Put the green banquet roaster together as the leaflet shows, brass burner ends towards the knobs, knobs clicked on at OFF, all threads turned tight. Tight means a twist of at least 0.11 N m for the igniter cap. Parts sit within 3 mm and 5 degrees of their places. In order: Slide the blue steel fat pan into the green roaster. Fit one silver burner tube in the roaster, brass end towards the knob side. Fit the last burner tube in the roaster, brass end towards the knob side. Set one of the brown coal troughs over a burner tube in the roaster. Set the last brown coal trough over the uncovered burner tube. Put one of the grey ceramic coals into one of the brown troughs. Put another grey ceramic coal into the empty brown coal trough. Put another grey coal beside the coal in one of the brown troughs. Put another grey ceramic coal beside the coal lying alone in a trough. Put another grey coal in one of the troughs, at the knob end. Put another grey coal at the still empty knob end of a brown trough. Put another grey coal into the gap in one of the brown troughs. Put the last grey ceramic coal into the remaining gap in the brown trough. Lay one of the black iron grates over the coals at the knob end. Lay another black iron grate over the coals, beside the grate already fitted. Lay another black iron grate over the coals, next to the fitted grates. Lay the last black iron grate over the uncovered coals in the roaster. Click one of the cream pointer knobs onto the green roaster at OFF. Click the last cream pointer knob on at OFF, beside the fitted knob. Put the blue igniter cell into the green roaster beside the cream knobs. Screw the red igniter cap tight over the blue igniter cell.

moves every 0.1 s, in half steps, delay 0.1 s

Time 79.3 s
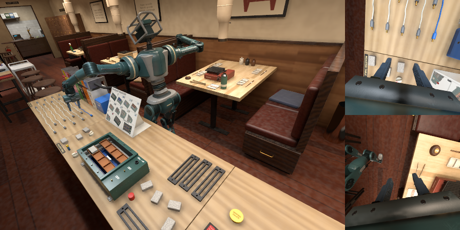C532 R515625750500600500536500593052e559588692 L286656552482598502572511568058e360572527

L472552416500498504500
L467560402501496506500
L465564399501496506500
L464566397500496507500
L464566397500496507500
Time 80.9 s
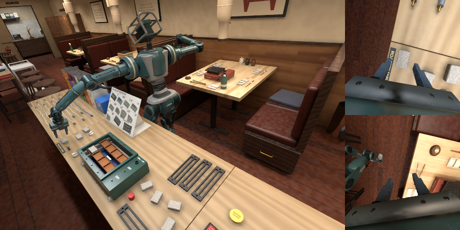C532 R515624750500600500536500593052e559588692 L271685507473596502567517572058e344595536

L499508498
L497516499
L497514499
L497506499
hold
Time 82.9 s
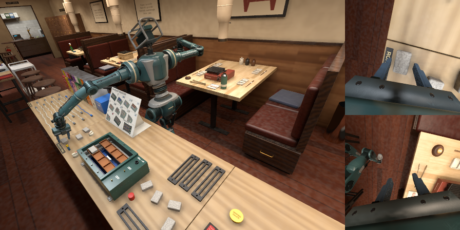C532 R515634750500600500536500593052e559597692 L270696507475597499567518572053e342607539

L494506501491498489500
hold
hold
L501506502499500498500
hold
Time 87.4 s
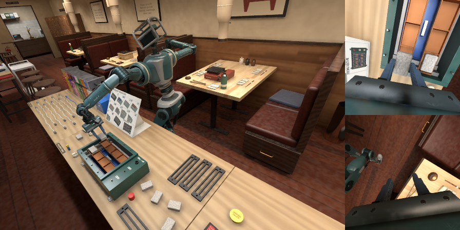C532 R485634759500600500506500600052e544597717 L368665470519598504431517430040e416576499

hold
hold
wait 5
L502516499
L503534498499500498500
L502548499
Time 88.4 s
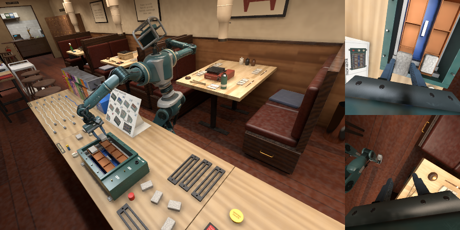C532 R485634759500600500506500600052e544597717 L369668470519598504431517430040e416576499

L502550499
L500538500
L500522500
L500510500
L500506500
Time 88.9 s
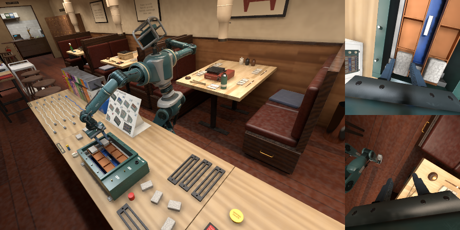C532 R485634759500600500506500600052e544597717 L369677469520598504431517430040e412581498

hold
hold
hold
L500498500500500500512
hold
hold
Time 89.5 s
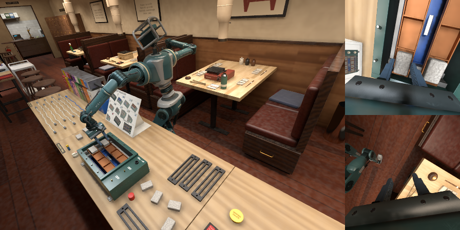C532 R485634759500600500506500600052e544597717 L369678469520598504431517430047e412581498

hold
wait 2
L500482500
L498462501
L488454507
L469460519498500501506
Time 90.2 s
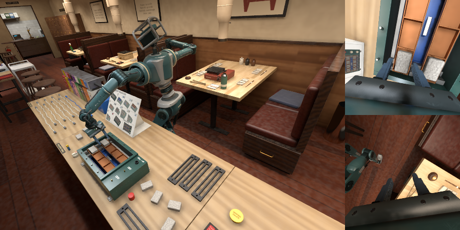C532 R485634759500600501506499600052e544597717 L369674470520598504431517430052e413579498

L439478538499498506500
L412498555500498507500
L398514566500500507500
L394522568498500508500
L391526568496500509500
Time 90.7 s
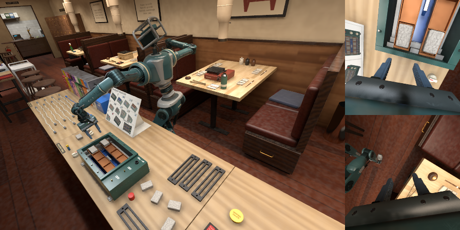C532 R485634759500600500506500600052e544597717 L351670481515599503431513429058e406581499

L391530568499500510500
L393532567499498510500
L393532567499498510500
L393530567497500511500
L393530567496500509500
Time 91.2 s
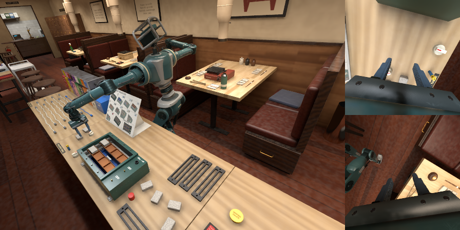C532 R485634759500600500506500600052e544597717 L322678499507600502431506428058e388597503

L403526560498500508500
L417522552498500508500
L444514535
L466508521
L482504509499500503500
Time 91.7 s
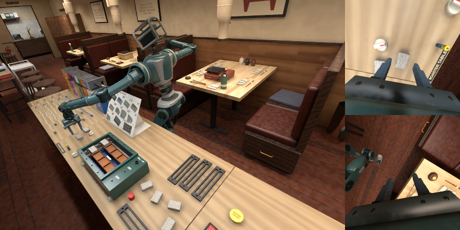C532 R485634759500600500506500600052e544597717 L298684514501600500430500428058e372614516

L492504505
hold
hold
L499500498
hold
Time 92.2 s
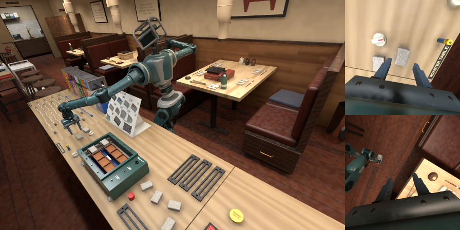C532 R485634759500600500506500600052e544597717 L296685515500600500430499428058e370616518

hold
hold
L501516502500504500500
L501534502500506500500
L499548503500506500500
L499552503e492514514
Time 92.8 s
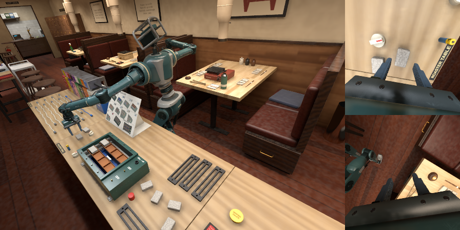C532 R485634759500600500506500600052e544597717 L296688515500600500429499430058e369617519

L501540502498502501500
L500522500
L502512499
L500506500
hold
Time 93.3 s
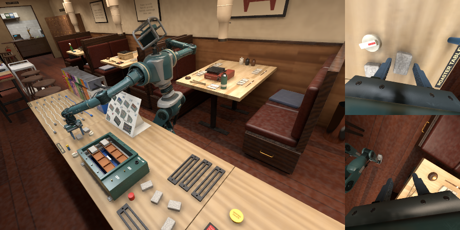C532 R485634759500600500506500600052e544597717 L296697515499600499427499431058e368620521

hold
L500500500502500499473
hold
L500500500500500500500
hold
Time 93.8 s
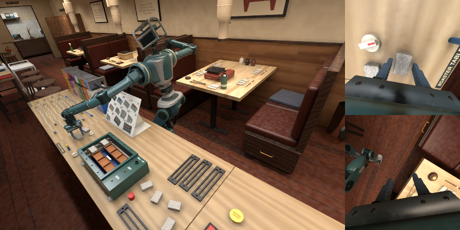C532 R485634759500600500506500600052e544597717 L296698515500600500427499431048e368620522

hold
hold
L500500500500500500492
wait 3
L502482499
L506462494
L525446472
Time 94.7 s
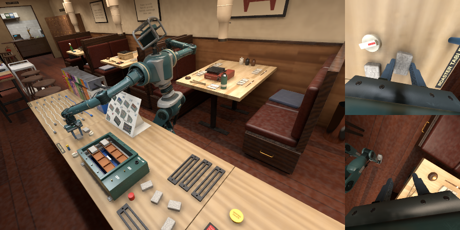C532 R485634759500600500506500600052e544597717 L296696515499600499427499432039e368620521

L547440450
L567440430
L578446421500498500500
L582450416
L582450416
